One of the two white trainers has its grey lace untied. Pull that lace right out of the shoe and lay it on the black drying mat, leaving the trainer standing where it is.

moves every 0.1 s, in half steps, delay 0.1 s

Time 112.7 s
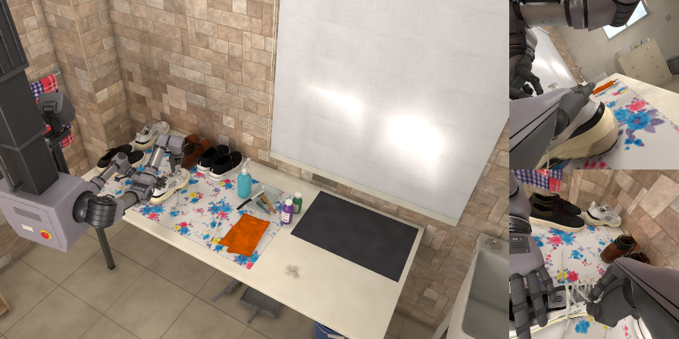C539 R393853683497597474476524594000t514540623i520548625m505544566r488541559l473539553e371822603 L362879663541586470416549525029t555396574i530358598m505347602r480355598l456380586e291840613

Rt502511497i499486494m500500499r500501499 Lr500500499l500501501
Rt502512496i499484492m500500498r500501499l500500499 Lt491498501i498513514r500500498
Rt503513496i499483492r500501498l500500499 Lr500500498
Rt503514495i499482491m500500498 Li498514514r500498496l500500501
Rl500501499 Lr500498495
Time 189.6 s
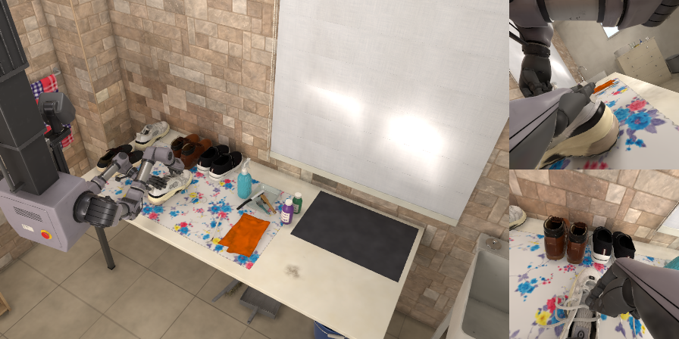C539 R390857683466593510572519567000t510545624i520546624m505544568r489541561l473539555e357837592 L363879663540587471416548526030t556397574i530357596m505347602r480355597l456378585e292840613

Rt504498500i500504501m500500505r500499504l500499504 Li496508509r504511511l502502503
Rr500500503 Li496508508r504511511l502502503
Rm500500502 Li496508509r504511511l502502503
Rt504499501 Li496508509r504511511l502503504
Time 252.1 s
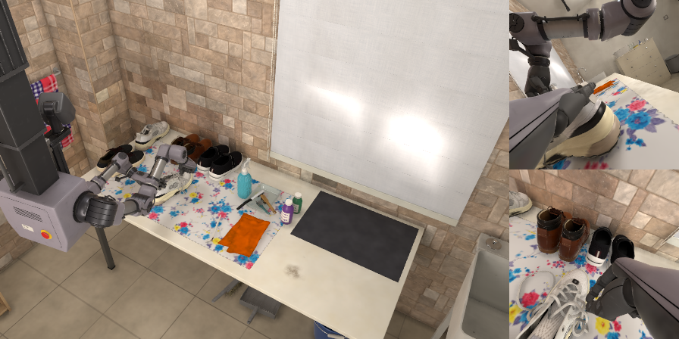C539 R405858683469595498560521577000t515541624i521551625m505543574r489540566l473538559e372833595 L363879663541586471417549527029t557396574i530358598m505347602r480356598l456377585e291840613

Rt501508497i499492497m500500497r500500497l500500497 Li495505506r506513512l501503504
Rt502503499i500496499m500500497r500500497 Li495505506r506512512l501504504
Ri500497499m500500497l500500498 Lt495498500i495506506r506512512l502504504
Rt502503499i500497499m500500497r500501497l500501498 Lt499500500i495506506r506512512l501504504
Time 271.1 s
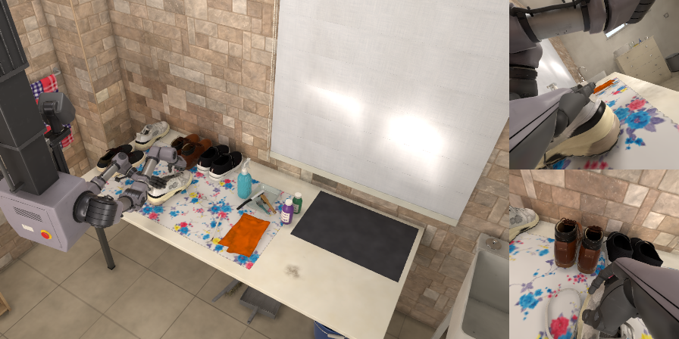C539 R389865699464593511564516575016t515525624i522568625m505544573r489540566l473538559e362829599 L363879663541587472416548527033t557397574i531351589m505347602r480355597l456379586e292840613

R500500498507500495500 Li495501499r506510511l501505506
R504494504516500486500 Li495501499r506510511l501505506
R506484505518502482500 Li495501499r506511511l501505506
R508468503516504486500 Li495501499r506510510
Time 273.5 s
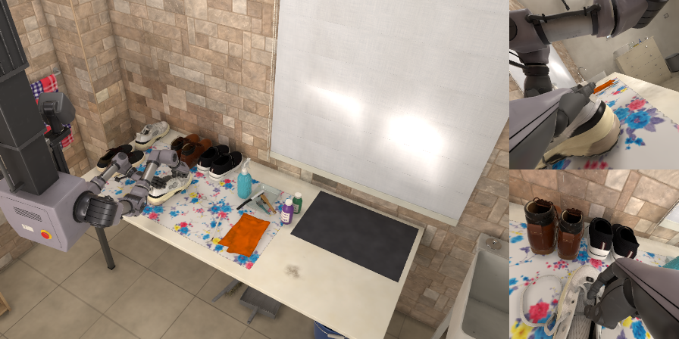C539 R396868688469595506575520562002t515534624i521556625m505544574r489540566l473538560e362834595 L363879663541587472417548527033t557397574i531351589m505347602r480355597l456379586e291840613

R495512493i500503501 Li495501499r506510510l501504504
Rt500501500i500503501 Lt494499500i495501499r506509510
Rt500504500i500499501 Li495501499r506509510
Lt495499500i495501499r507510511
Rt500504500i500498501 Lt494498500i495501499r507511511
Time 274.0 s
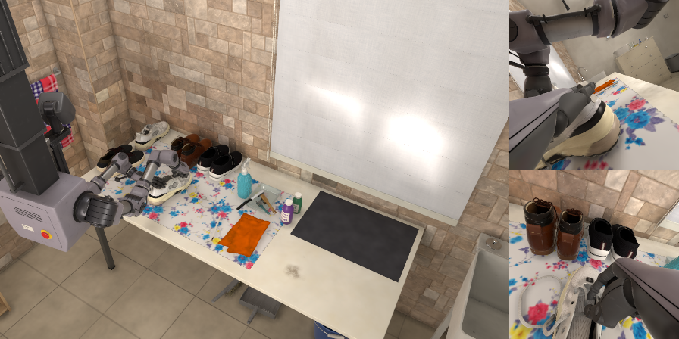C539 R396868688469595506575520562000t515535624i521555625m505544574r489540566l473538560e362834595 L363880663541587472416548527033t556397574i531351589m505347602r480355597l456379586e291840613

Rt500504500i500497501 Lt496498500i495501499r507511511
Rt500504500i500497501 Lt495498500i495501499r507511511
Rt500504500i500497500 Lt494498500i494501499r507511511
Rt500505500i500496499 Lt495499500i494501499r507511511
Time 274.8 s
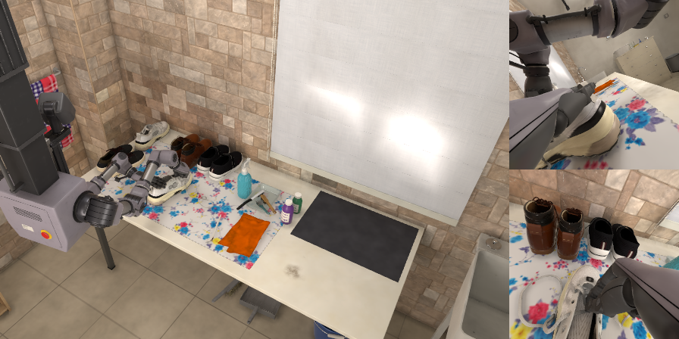C539 R396869688469595506575521562000t515540626i521550626m505544574r489540566l473538560e362834595 L363879663541587472417548527033t556397574i531351590m505347602r480355597l456377585e291840613

Rt501517494i499485494m500500497r500500497l500500497 Lt495498500i494501498r507512511l502507508
Rt502522491i498479490 Li495501498r507512511
Rm500500497r500500497 Li495501498r507511510l502507508
Rm500500497r500500497l500500498 Li495501498r507510510
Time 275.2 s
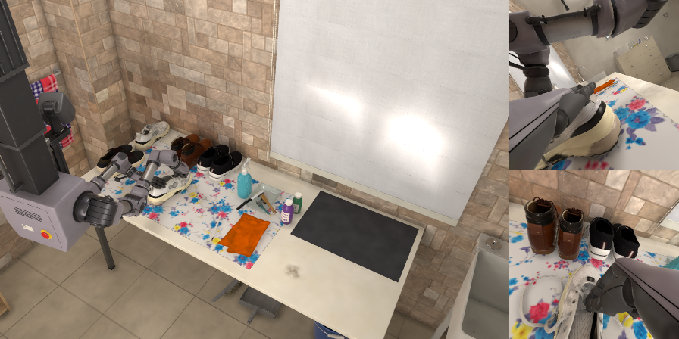C539 R396869688469595506575521562000t514542625i520548625m505544571r489540564l473538557e362834595 L363879663541587473417548527033t557397575i531351590m505347602r480356598l456378585e291840612

Rm500500497l500500498 Lt495498499i495501498r507510510
Rm500500497r500500497l500500498 Li495501498r507510511l502507507
Rm500500497r500500497l500500498 Li495501498r507510510
R499506494m500500497l500501498 Li495501498r507510510
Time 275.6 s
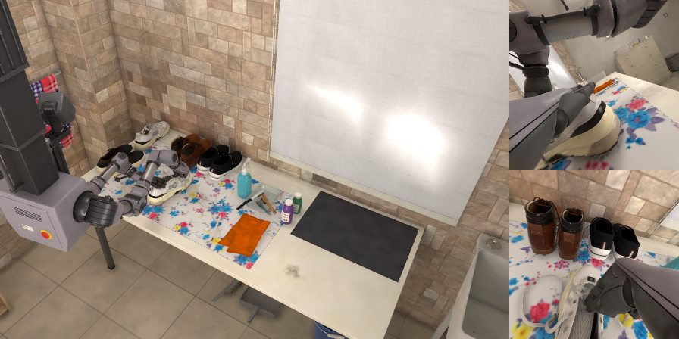C539 R396869688469595506575521562000t513542625i520548625m505544568r489540560l473538555e362834595 L363879663541587473417548527032t557396574i531351590m505347602r480355598l456378586e292840612

R496490500502494500500m500500497r500501497l500501498 Li495501498r507510510l501504504
R493472507504490502500m500500497l500501498 Li495501498r507510511
R491456513506488505500m500501498l500501498 Li495501498r507511511
R490454515506488505500m500501498r500501499 Lt495499501i494501498r507511511
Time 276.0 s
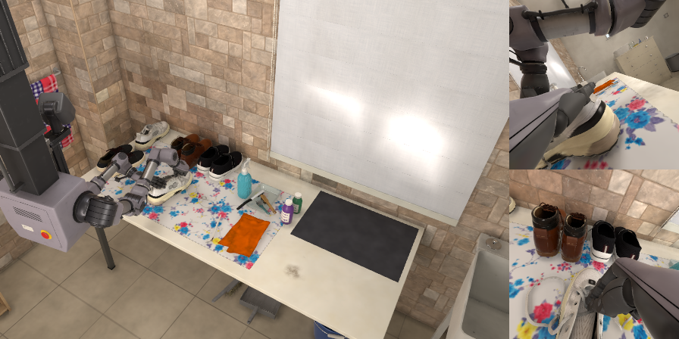C539 R395863690467594506571521567000t512543625i520547625m505544564r488541557l473539552e363832596 L363880663541587472416548527033t557396574i531351589m505347602r480355597l456378585e292840613

R493472507m500501499r500502499l500501499 Li494501498r507510511
R496492500500496502500l500501499 Li494501498r507511511
Li494501498r507511511
R498502498 Li494501498r507510510
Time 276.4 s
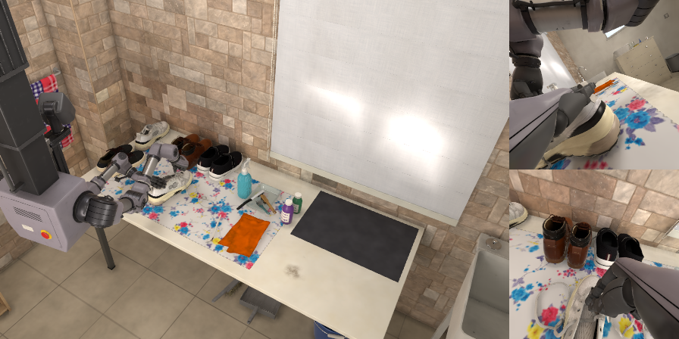C539 R394859691465594506568521570000t511544624i520546624m505545563r488543556l472540551e364831598 L363879663541587472416548527033t556397575i531351589m505347602r480355597l456378585e291840613

Rt505498501i501505502m500499504r500498504l500499503 Li494501498r507511511
Rt505497501m500499507r500498506l501498505 Li494501499r507511511
Rt504497501m500499508r500498507l501498506 Li494501499r507511511
Rt503499500i500502501m500500506r500499506l500499505 Li494501499r507511511
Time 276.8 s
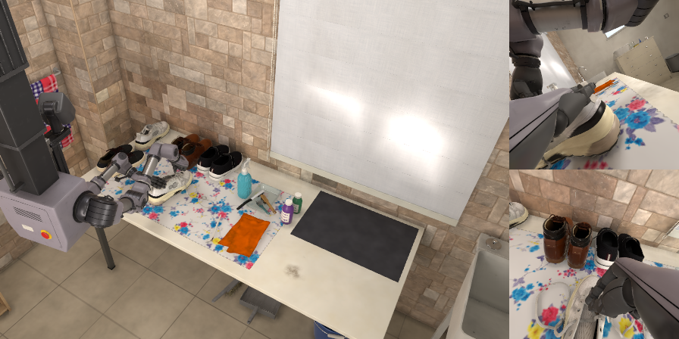C539 R394859691465594506568521570000t511543624i520548625m505544568r488541560l473539554e364830598 L363879663541587472416548527033t556397575i531351589m505347602r480355597l456378585e292840613

Ri500502501m500500504 Li494501499r507511511
Rm500500503l500500502 Li494501499r507511511
Rt503501499i500502500r500500501 Li494501499r507511511
Rt503503499i500499500m500499500r500500499 Lt495498499i494501499r507512511l501504505
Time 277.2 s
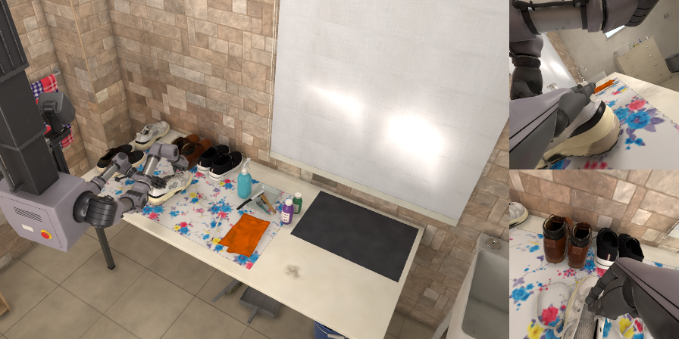C539 R394860691465594506568521570000t511543624i521549625m505544573r489540565l473538558e364830598 L363879663541587472416548527033t556397575i531351589m505347602r480355597l456378585e292840613

Rt503504498i500498499m500500498l500500499 Li494501499r507512511
R507494495502502496500t503502499i500499500 Li494501499r507512511
R521482490505502490500t503495500i501506501m500501500r500500501l500499500 Lt493498500i494501499r507512512
R532472485505502489500t502489501i501512502m500500502r500500502l500500501 Li494501499r507511512
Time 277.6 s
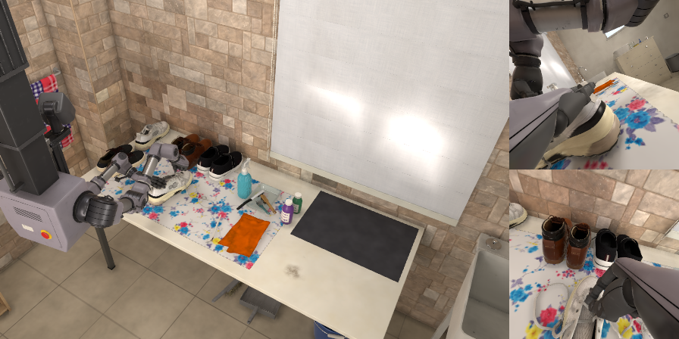C539 R396858690468594508569518570000t511542623i521548625m505544572r489540564l473538558e364831597 L363879663541587472416548527033t556396573i531351589m505347602r480355597l456378585e291840613

R534468486505504487500t502488500i501514501l500500502 Lt494498501i494501499r507511512
R523478488505504490500t501492500i501509500l500500501 Li494501499r507512512
R509492493t501497500m500500501 Li494501499r507512512
Ri500501500 Lt495499500i494501499r507512512
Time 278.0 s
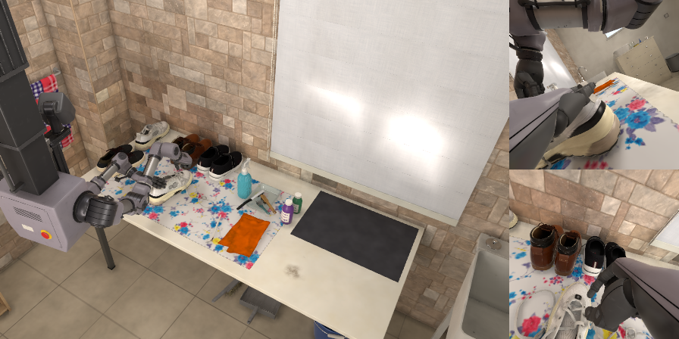C539 R402853689475596512572511569006t514531624i522561626m505543574r489540566l473538559e365832596 L363879663541587472416548527033t557397574i531351589m505347602r480355597l456378585e291840613

Rt501499500 Li494501499r507512512
Rt501502500i500498500 Li494501499r507512512
Rt501504499i499495498m500500499 Lt498499500i494501499r507512512l502505506
Rt501500501i500498500m500500499 Lt499500500i494501499r507512512
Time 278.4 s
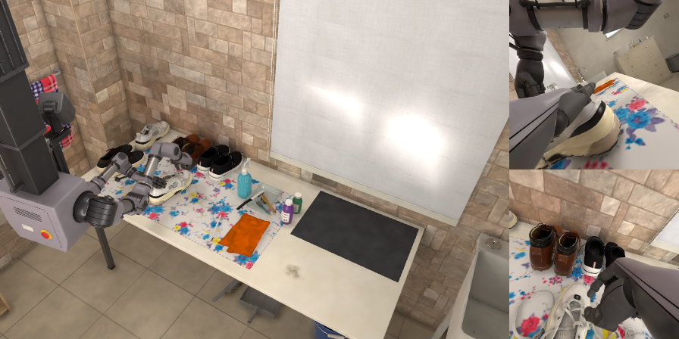C539 R402853689475596512572511569004t515533624i522560625m505544574r489540566l473537559e365832596 L363879663541587472417548527033t557397574i531351590m505347602r480355597l456378585e291840613

Rt500501501i500499500m500499500 Li494501499r507512512
Rt501503499i500496499m500500499r500500499 Lt498499500i494501499r507512512l501505505
Rt500501500i500499500m500500501r500499500 Lt499499500i494501498r507512512
Rt500502500i500498500r500499500 Lt494497500i494501498r507512512
Rt500506498i499495498m500500499r500500499l500500499 Lt494498500i494501498r507512512l501505505
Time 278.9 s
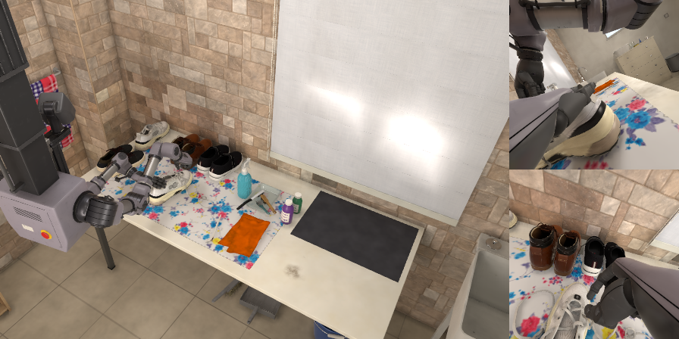C539 R402853689474596512572511569000t515535624i521557625m505543574r489540566l473537559e365832596 L363879663541587472417548527033t557397574i531351590m505347602r480355597l456378585e291840613

Rt500499500i500501500m500501500r500501500l500500501 Li494501498r507513512
Rt500498501i500503501m500500501l500500501 Li494501499r507513512
Rm500500501r500500501 Li494501499r507513512
R486522496494504503500 Lt497499500i494501499r507512512
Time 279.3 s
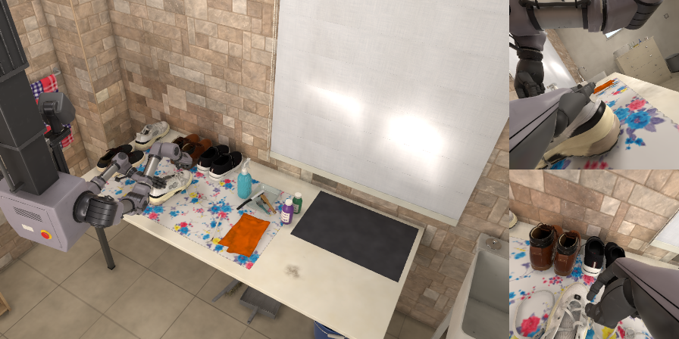C539 R402853689474596512572511569001t515535624i521558625m505544574r489540566l473537560e365832596 L363879663541587472417548527033t557397574i531351589m505347602r480355597l456379586e291840613

R466552498485512510500l500500499 Li494501499r507512512
R460568500485512512500 Li494501499r507512512l501504505
R474562499 Li494501499r507513512
R490548497 Li494501499r507513512
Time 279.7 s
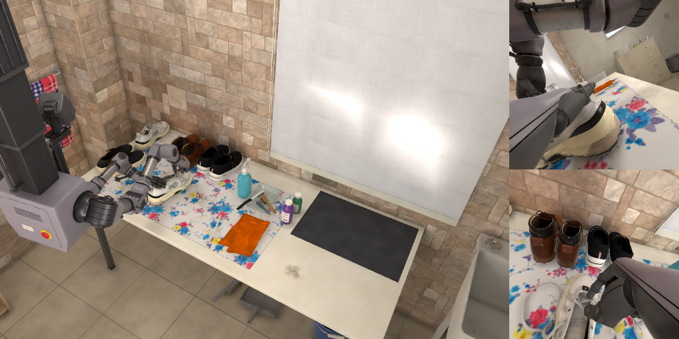C539 R396863689469595506575521563002t515534625i521558626m505544574r489540566l473537559e362832597 L363879663541587472417548527033t557397574i531351589m505347602r480355597l456378585e292840613

R494534497 Li494501499r507513512
R496520498 Lt497500501i494501498r507513512
Li494501498r507513513
Li494501498r507513513
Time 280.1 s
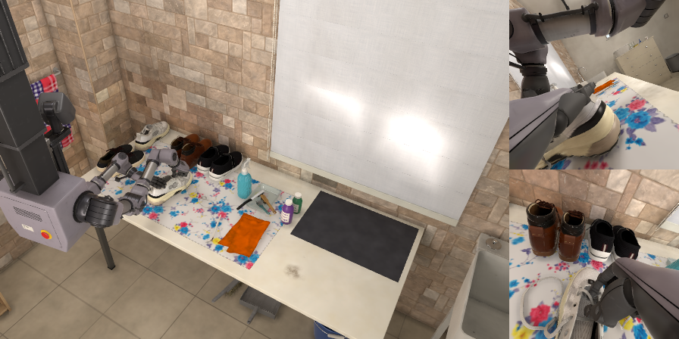C539 R396868689470595506575520563002t515534625i521557625m505544574r489540566l473537559e362833596 L363879663541587472417548527033t557397574i531351590m505347602r480356597l456378585e291840613

Rt500503500i500499501 Lt499499500i494501498r507513513
Rt500506500i500496501 Lt500499500i494501498r507513512
Lt499499499i494501498r507513512l501504505
Rt500506499i499494499 Lt494498500i494501498r507513512
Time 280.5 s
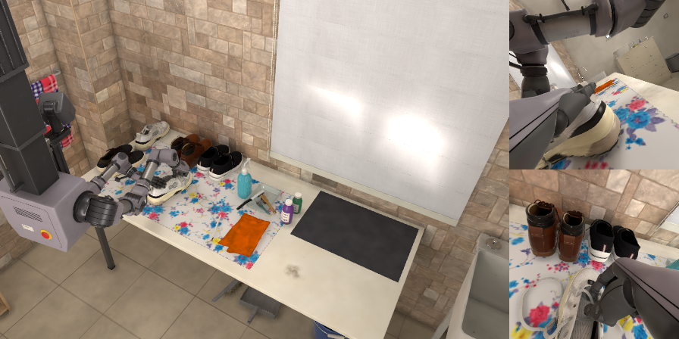C539 R396868689470595506575520563000t515537625i521555626m505544574r489540566l473537559e362833596 L363879663541587472417548527033t558397575i531351590m505347602r480356598l456378586e291840613

Rt500506500i499492498 Lt493498500i494501498r507512512
Rt500506500 Lt495498500i494501498r507512512l501504504
Rt500505500i500496499 Li494501498r507512512l501504505
Ri499496499 Li494501498r507512512l501504504
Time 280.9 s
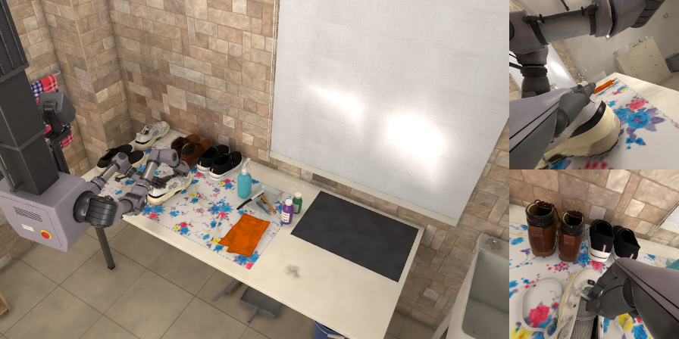C539 R396868689470595506575520563000t515542625i521552626m505544574r489540566l473537559e362833596 L363879663541587473417548527033t557397574i531351590m505347602r480356598l456377585e291840613

Rt501510497i499489496m500500498r500500499l500500499 Lt494498500i494501498r507512512l501505505
Rt502516494i499482493m500500497r500500497l500500497 Li494501498r507512512
Rt502519492i498479490m500500497 Li494501498r507512512l502506507
Rm500500497r500500497 Li494500497r507511511l502506506
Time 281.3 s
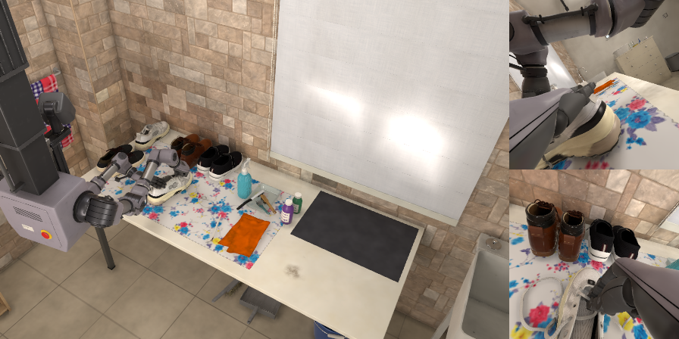C539 R396868689470595506575520563000t514545625i521551626m505544572r489540564l473537557e362833596 L363879663542587473417548528032t557397574i531352590m505347602r480356599l455377584e291840612

Rm500500497r500500497l500500498 Li494500497r507511511l502507507
Rm500500497l500500498 Li494500497r507511510l502505505
Rm500500497r500500497l500500498 Li494500496r507510510l502507506
R492504497m500500497r500501497l500501498 Li494500496r507510510l501505504
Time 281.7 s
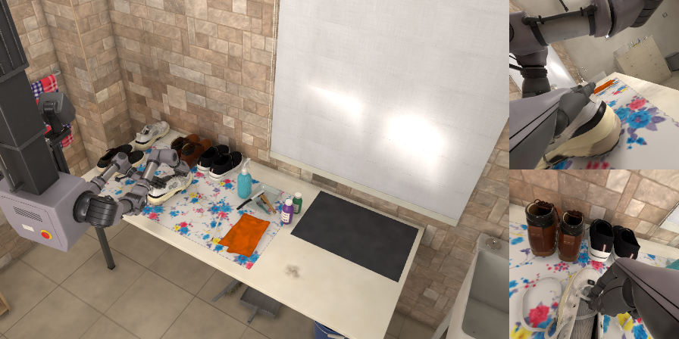C539 R396868689470595506575520563000t512546624i521550625m505544569r489540561l473537555e362833596 L363879663542587474417548528032t557397574i531352591m505347602r480357599l456377585e291840612

R488492503502494504500m500500497l500501498 Li494500496r507510510l501504503
R485480508505490507500m500500497r500501497l500501498 Li494500497r507511511l501504502
R487470513507488507500m500500497r500501498l500501498 Li494501498r507511511l501502502
R491470513506488505500 Li494501498r507512512l501501501
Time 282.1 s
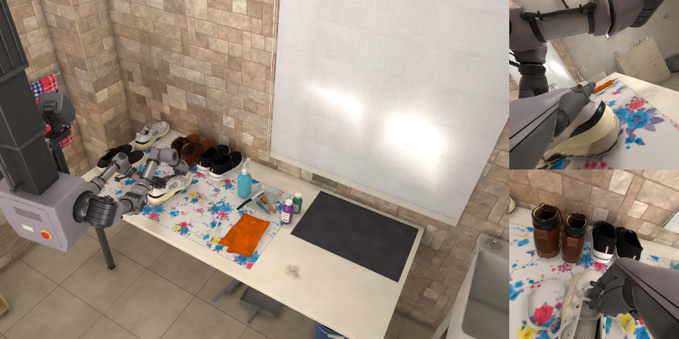C539 R395866690467594507572521566000t511547623i520548625m505544566r488541558l473538553e363832596 L363880663541587472417548527033t557396574i531350588m505347602r480355597l456379585e291840613

R493482507504492504500m500501498r500501499l500501499 Li494501499r507512512l500499500
R496494502r500501499l500501499 Li494501499r507512512l501503504
Li494502499r507513513l501501501
Li494502499r507513513l501502503
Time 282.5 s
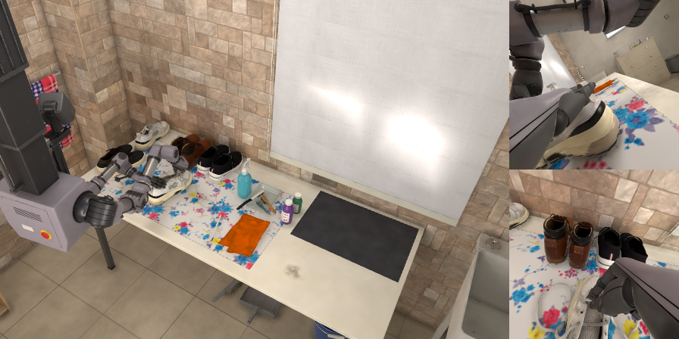C539 R393862692464593507568521570000t511547623i520548625m505545563r488543556l472540551e364831598 L363880662541587471416548526033t557396574i531350588m505347602r480354596l456378584e291840613

R496500500 Li494502500r507513513
R489500509502498500500 Li494502500r507513513
R482502518504494500500 Li494502500r507514513l501503504
R478506522504494500500 Li494502500r507514513
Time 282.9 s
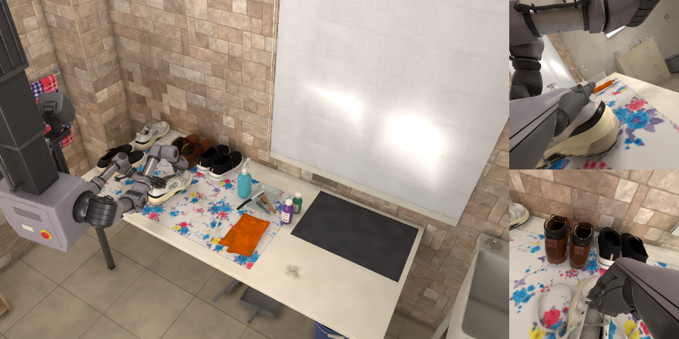C539 R393862693464593508568520571000t511547623i520548625m505545563r488543556l472540551e363830598 L363880662541587471416548526033t557396574i531351589m505347602r480354596l456377584e291840613

R478510522506494499500 Li494502500r507514513l501504505
R480514522508494499500 Li494502500r507514513l501505506
R482514520508494499500 Li494502500r507514514
R487510513 Li494502500r507514514
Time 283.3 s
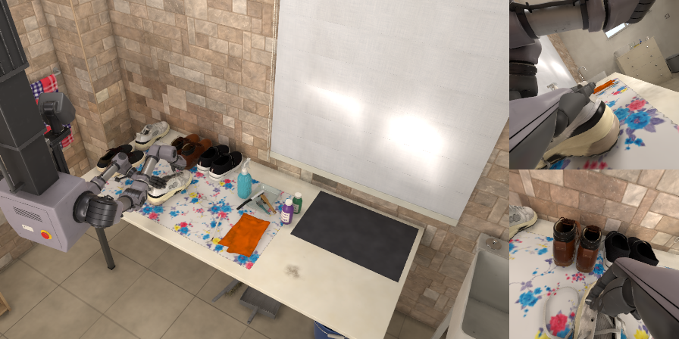C539 R389864698465593509565517574000t511547623i520548625m505545563r488543556l472540551e362829599 L363880663541587472416548526033t557397574i531351589m505347602r480355597l456378585e291840613

Li494502499r507514514
Li494502499r507514513
Li494502499r507514513
Li494502499r507514513
Rt506514494i498484492 Li494502499r507514513
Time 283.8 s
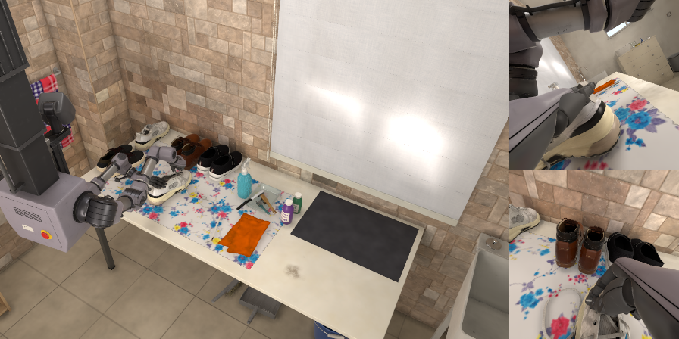C539 R389865699465593510564515576000t510547623i520548625m505545563r488543556l472540551e362828599 L363879663542587473416548525033t557397574i531351590m505347602r480355598l456378586e291841612

Rt505505498i499493497m500500502r500499503l500499502 Li494502499r507514513
Rt504489500i501510501m500497505r500497506l501498505 Li494502499r507514513
Rt502480501i501517501m500500508r500498506l501497506 Li494502499r507513513
Rt503479501i502523502m500500506r500499506l501498506 Li494501499r507513513l501503504
Rt503484501i501514501m500500506r500500505l500500505 Li494501499r507513513
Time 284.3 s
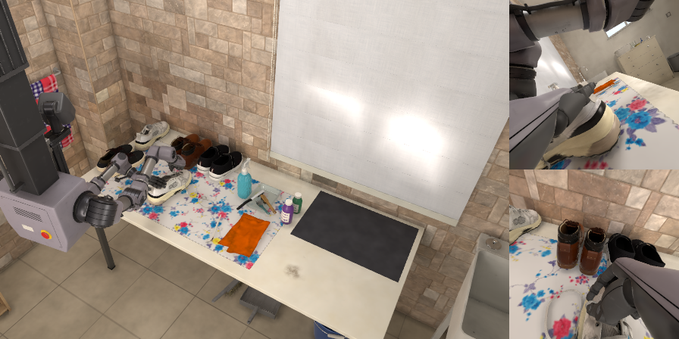C539 R388865700465593511563515576002t512534624i521558625m505544569r489540561l473537556e362828599 L363879663542587473416548526033t557397574i531351590m505347602r480355597l456378586e291841612

Rl500501503 Li494501499r507514513
Rt502499500i500499499r500500502 Li494501499r507514513
Li494501499r507514513
Rt500502500 Li494501499r507513513
R498500498502500498500 Li494501499r507513513
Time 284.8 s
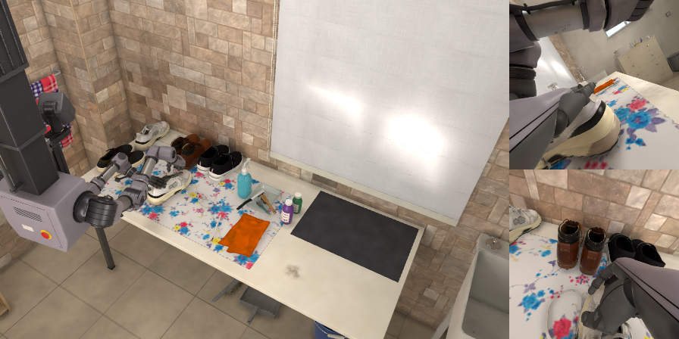C539 R388865700465593511563515576016t515524624i522567625m505543574r489540566l473538560e362828599 L363879663542587473416548526033t557397574i531351590m505347602r480356598l456377585e291841612

R502496502513500489500 Li494501499r507513513
R503488506520500482500 Li494501499r507514513
R506476505518502482500 Li494501499r507513513
R510464499509504489500t500502500i500499500 Lt495499501i494501499r507513513
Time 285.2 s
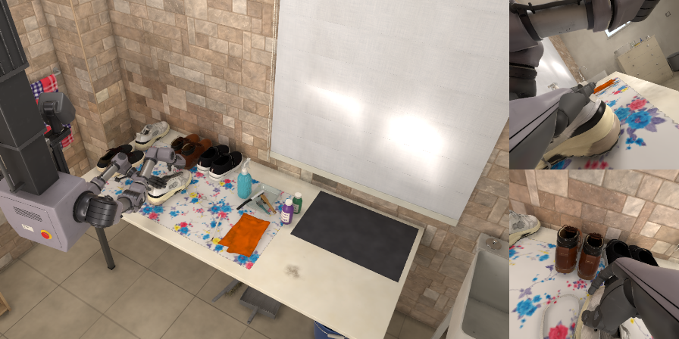C539 R389863701473594520564503577015t515525624i522567625m505543574r489540566l473538560e359832597 L363879663542587473416548526033t557397574i531351590m505347602r480355598l456377585e291841612

R524458481498508496500t500505500i500496500 Li494501499r507513513l502505505
R537458460488510503500 Li494501499r507513512
R549468441479512504500t500505500i500496500 Lt495498500i494501499r507512512
R549480437479510504500t500504500i500496500 Li494501499r507513512
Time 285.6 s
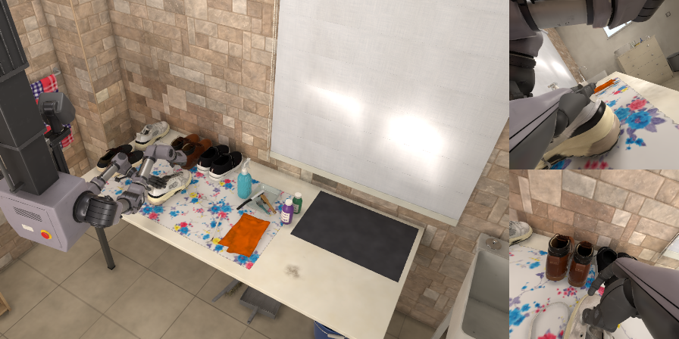C539 R394855698476595520568502573010t515529624i522564625m505543574r489540566l473538560e360832597 L363879663541587473416548526033t556397575i531351590m505347602r480355598l456379586e291841612

R533492455486506502500t500504500i500496500 Li494501498r507513512l501504504
Rt500502499 Lt495498499i494501498r507513512
Rt500508498i499492498m500500498r500500498l500500498 Li494501498r507513512
Rt499500500i500499500m500500501r500500501l500500499 Li494501499r507513513l501504505
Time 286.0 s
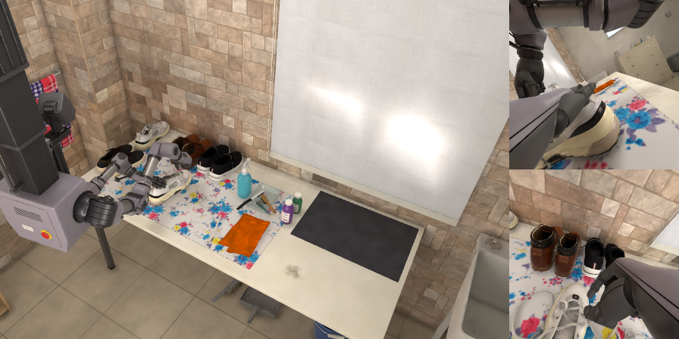C539 R401852689476596512571510569003t516534624i522559625m505543574r489540566l473538560e364832596 L363879663541587472416548526033t557397574i531351589m505347602r480355597l456379586e291840612

R492508497496502502500t500505499i500495498m500500499r500500499 Li494501499r507513513
R472530501487504507500t499497501i500503501m500500501r500500501l500500501 Lt497499500i494501499r507513513l501504505
R455550505481506508500t500498501 Li494501499r507513513l501503504
R459556506483506506500 Li494501499r507513513
